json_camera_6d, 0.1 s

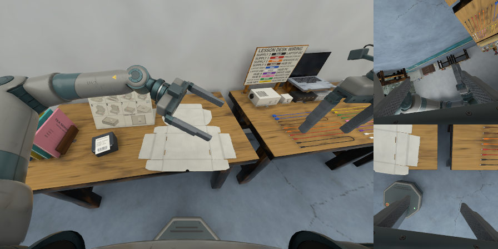R 450 13 404, 0 68 73, 100 0 0, 128. L 84 -19 388, 89 46 0, 40 -78 49, 128. Base. Head 0 47. Camera 698, 0 -68 -73
{"right": {"position": [0.450, 0.013, 0.404], "rotation": [0.000, -0.731, 0.682, 1.000, 0.001, 0.002], "gripper": 0.128}, "left": {"position": [0.084, -0.019, 0.388], "rotation": [-0.224, 0.431, 0.874, 0.397, -0.779, 0.486], "gripper": 0.128}, "base": [0.000, 0.000, 0.000], "head": [0.000, 0.819]}

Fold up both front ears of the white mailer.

{"right": {"position": [0.450, 0.013, 0.404], "rotation": [0.000, -0.730, 0.683, 1.000, 0.000, 0.000], "gripper": 0.128}, "left": {"position": [0.017, 0.036, 0.429], "rotation": [-0.268, 0.001, 0.963, 0.641, -0.746, 0.179], "gripper": 0.128}, "base": [0.000, 0.000, 0.000], "head": [0.000, 0.819]}
